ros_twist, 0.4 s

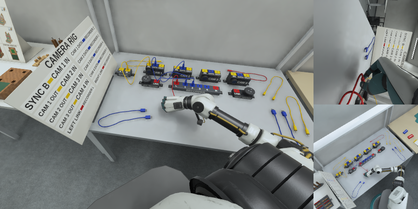R 456 -313 816, 81 -5 -59, 6 100 0, 1, tips 15 35 125, 16 57 126, 7 45 63, -10 42 56, -22 42 51. Base. Head -29 50. Camera 87 -42 1403, 52 -31 -80, -48 -88 3

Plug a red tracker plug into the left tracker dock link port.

twist: {linear: {x: 0.004, y: -0.001, z: 0.016}, angular: {x: 0.05, y: 0.05, z: -0.07}}
gripper: {position: 0.000}
thumb: {thumb_x: 0.000, thumb_y: 0.000, thumb_z: 0.000}
index: {index_x: 0.000, index_y: 0.000, index_z: 0.000}
middle: {middle_x: 0.000, middle_y: 0.000, middle_z: 0.000}
ring: {ring_x: 0.000, ring_y: 0.000, ring_z: 0.000}
little: {little_x: 0.000, little_y: 0.000, little_z: 0.000}
cmd_vel: {linear: {x: 0.000, y: 0.000}, angular: {z: 0.000}}
head: {pan: 0.00, tilt: 0.00}
